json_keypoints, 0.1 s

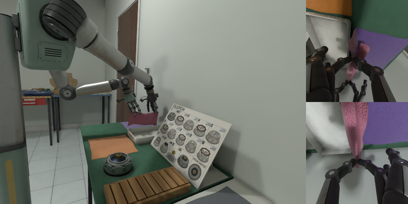R 743 -29 151, 25 -16 -95, 30 95 -8, 0, tips 0 -10 144, 23 77 145, 0 8 145, -23 77 145. L 573 32 152, 27 -15 -95, 19 98 -11, 1, tips 0 -1 143, 23 -78 145, 0 -20 145, -23 -77 145. Base. Camera -93 -880 458, 68 71 -19, 73 -68 7
{"right": {"points": [713.0, -9.2, 266.0, 740.0, -38.3, 152.3, 746.1, -19.3, 150.7], "thumb": [0.0, -10.0, 144.4], "index": [23.0, 77.5, 145.0], "middle": [0.0, 7.7, 145.3], "ring": [-23.0, 77.4, 145.1]}, "left": {"points": [541.5, 50.5, 266.2, 575.4, 42.2, 150.9, 571.5, 21.6, 153.1], "thumb": [0.0, -1.1, 143.0], "index": [23.0, -77.6, 144.9], "middle": [0.0, -19.9, 145.5], "ring": [-23.0, -77.4, 145.1]}, "base": [0.0, 0.0, 0.000]}

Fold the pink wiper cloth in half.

{"right": {"points": [713.0, -9.1, 266.0, 739.9, -38.2, 152.3, 746.0, -19.3, 150.6], "thumb": [0.0, -4.7, 142.0], "index": [23.0, 78.1, 145.2], "middle": [0.0, -1.3, 141.3]}, "left": {"points": [541.2, 50.8, 266.2, 575.0, 42.0, 150.9, 571.3, 22.5, 153.1], "thumb": [0.0, -5.7, 140.3], "index": [23.0, -78.0, 144.8], "middle": [0.0, -12.1, 143.2], "ring": [-23.0, -78.1, 145.1]}}
